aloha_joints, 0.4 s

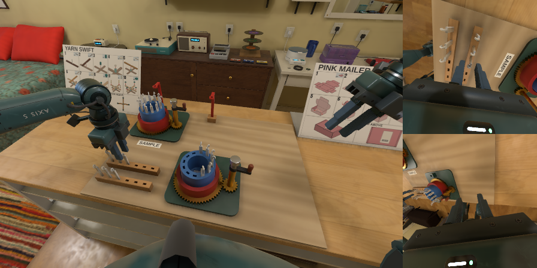R joints 119 85 -105 106 -64 91 38, 385 -367 245, 5 38 -92, -24 -89 -38, 34. L joints 88 43 -95 93 -91 84 -57, 492 211 97, -1 0 -100, 96 -29 -1, 24. Torso joints 396. Base. Head -6 43. Camera 112 -8 510, 73 -7 -68, -10 -100 0
[1.528, 0.759, -1.656, 1.630, -1.596, 1.462, -0.990, 0.22, 2.076, 1.477, -1.837, 1.847, -1.117, 1.581, 0.667, 0.31, 0.396, 0.000, 0.000, 0.000, -0.099, 0.749]

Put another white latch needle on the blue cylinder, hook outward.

[1.490, 0.748, -1.671, 1.615, -1.628, 1.423, -0.999, 0.22, 2.076, 1.477, -1.837, 1.847, -1.117, 1.581, 0.667, 0.31, 0.396, 0.000, 0.000, 0.000, -0.097, 0.750]
